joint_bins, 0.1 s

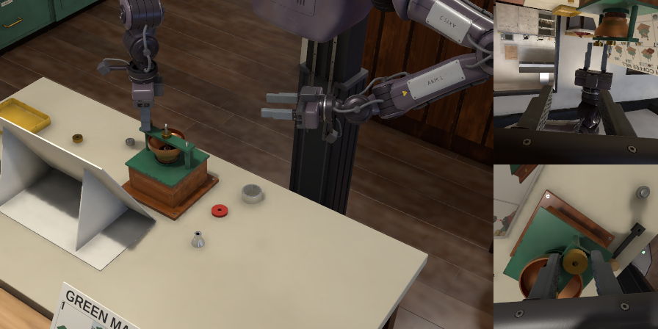R joints 100 33 -113 100 -71 5 20, 475 -138 178, 0 0 -100, -70 -72 0, 35. L joints 51 84 -127 136 31 20 32, 283 81 229, 48 -87 -12, 88 48 0, 53. Torso joints 815. Base. Camera 1402 938 1200, -60 -49 -63, -65 76 3

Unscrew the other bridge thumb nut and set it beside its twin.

130 127 125 128 130 129 171 81 128 128 128 128 128 128 128 122 128 128 128 128
